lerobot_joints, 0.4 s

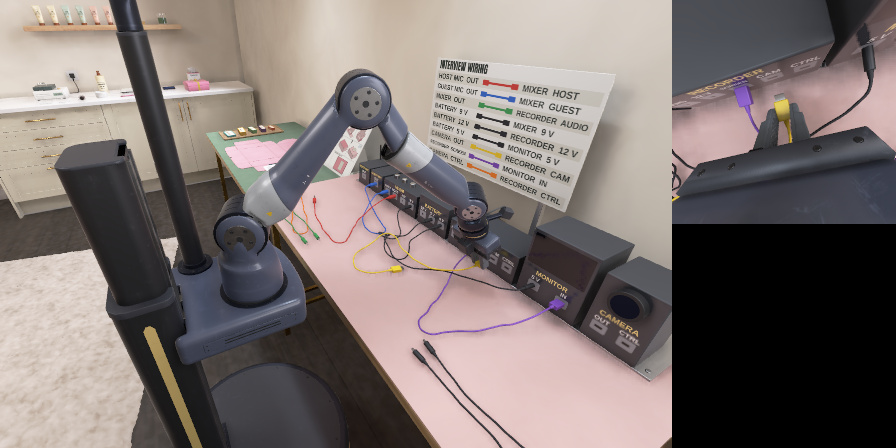R joints 22 49 78 19 32 -37, 623 -189 881, 42 2 -91, 1 -100 -1, 19. Torso joints 495. Base. Camera -42 -670 1429, 38 77 -51, 89 -45 -1
{"j1.pos": 22.3, "j2.pos": 49.2, "j3.pos": 77.8, "j4.pos": 19.2, "j5.pos": 31.7, "j6.pos": -37.2, "grip.pos": 17, "t1.pos": 494.5, "forward.pos": 0.0, "left.pos": 0.0, "turn_left.pos": 0.0}

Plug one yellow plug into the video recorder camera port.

{"j1.pos": 22.0, "j2.pos": 49.8, "j3.pos": 77.0, "j4.pos": 19.0, "j5.pos": 31.6, "j6.pos": -36.9, "grip.pos": 0, "t1.pos": 494.5, "forward.pos": 0.0, "left.pos": 0.0, "turn_left.pos": 0.0}
